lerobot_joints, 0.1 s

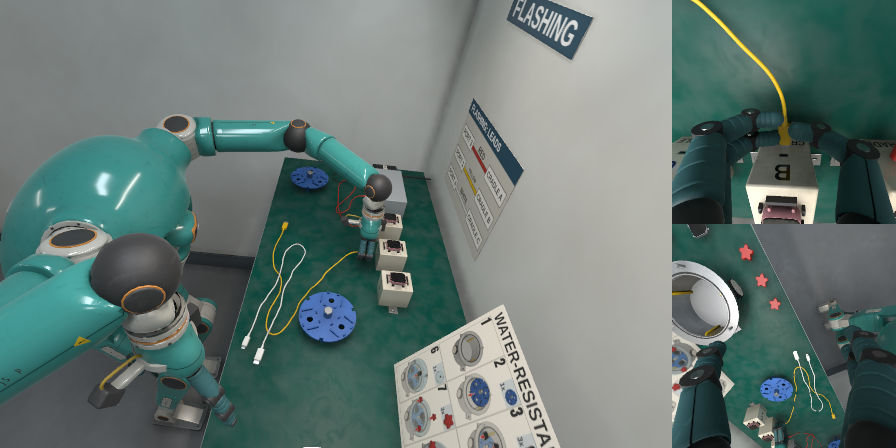R joints 118 118 -57 113 120 -115 -123, 337 -428 278, -1 0 -100, -90 43 0, 126, tips 0 -75 146, 12 74 147, -12 74 147. L joints 114 42 -81 63 98 -83 -49, 634 98 30, 0 -6 -100, 8 100 -6, 5, tips 0 13 128, 12 -8 129, -12 -11 130. Torso joints 375. Base. Camera 499 -629 769, 4 76 -65, 99 3 10
{"right_j1.pos": 117.7, "right_j2.pos": 117.8, "right_j3.pos": -57.4, "right_j4.pos": 112.7, "right_j5.pos": 119.7, "right_j6.pos": -114.5, "right_j7.pos": -123.4, "right_grip.pos": 100, "right_thumb_x.pos": 0.0, "right_thumb_y.pos": -74.9, "right_thumb_z.pos": 145.6, "right_index_x.pos": 11.5, "right_index_y.pos": 73.7, "right_index_z.pos": 146.7, "right_middle_x.pos": -11.5, "right_middle_y.pos": 73.6, "right_middle_z.pos": 146.7, "left_j1.pos": 113.9, "left_j2.pos": 42.2, "left_j3.pos": -81.0, "left_j4.pos": 63.0, "left_j5.pos": 97.7, "left_j6.pos": -83.1, "left_j7.pos": -49.3, "left_grip.pos": 4, "left_thumb_x.pos": 0.0, "left_thumb_y.pos": 12.8, "left_thumb_z.pos": 128.3, "left_index_x.pos": 11.5, "left_index_y.pos": -8.5, "left_index_z.pos": 129.2, "left_middle_x.pos": -11.5, "left_middle_y.pos": -10.6, "left_middle_z.pos": 130.4, "t1.pos": 374.6, "forward.pos": 0.0, "left.pos": 0.0, "turn_left.pos": 0.0}

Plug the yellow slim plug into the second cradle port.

{"right_j1.pos": 117.7, "right_j2.pos": 117.8, "right_j3.pos": -57.4, "right_j4.pos": 112.7, "right_j5.pos": 119.7, "right_j6.pos": -114.5, "right_j7.pos": -123.4, "right_grip.pos": 100, "right_thumb_x.pos": 0.0, "right_thumb_y.pos": -74.9, "right_thumb_z.pos": 145.6, "right_index_x.pos": 11.5, "right_index_y.pos": 73.6, "right_index_z.pos": 146.8, "right_middle_x.pos": -11.5, "right_middle_y.pos": 73.6, "right_middle_z.pos": 146.8, "left_j1.pos": 114.0, "left_j2.pos": 41.9, "left_j3.pos": -81.0, "left_j4.pos": 62.4, "left_j5.pos": 97.7, "left_j6.pos": -83.1, "left_j7.pos": -49.5, "left_grip.pos": 0, "left_thumb_x.pos": 0.0, "left_thumb_y.pos": 1.8, "left_thumb_z.pos": 121.3, "left_index_x.pos": 11.5, "left_index_y.pos": -0.7, "left_index_z.pos": 124.3, "left_middle_x.pos": -11.5, "left_middle_y.pos": -0.5, "left_middle_z.pos": 124.3, "t1.pos": 374.6, "forward.pos": 0.2, "left.pos": 0.0, "turn_left.pos": 0.0}
